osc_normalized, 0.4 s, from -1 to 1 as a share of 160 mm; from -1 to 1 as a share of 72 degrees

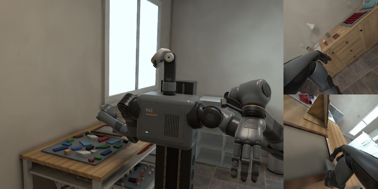R -361 -535 26, 1 -1 -100, -84 55 -1, 14, tips 17 25 108, 26 66 109, 6 44 65, -13 41 58. L 479 371 316, 0 0 -100, -100 0 0, 96, tips 17 13 122, 29 -106 123, 6 -107 125, -18 -107 121. Base. Camera 1166 393 603, -89 -43 -15, -44 90 3

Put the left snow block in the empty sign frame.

[-0.001, 0.002, -0.038, 0.001, 0.001, 0.004, 0.79, 0.000, 0.000, 0.000, 0.000, 0.000, 0.000, 0.000, 0.000, 0.000, 0.000, 0.000, 0.000, 0.000, 0.000, 0.000, 0.000, 0.000, 0.000, -1.00, 0.000, 0.000, 0.000, 0.000, 0.000, 0.000, 0.000, 0.000, 0.000, 0.000, 0.000, 0.000, 0.000, 0.000, 0.000]
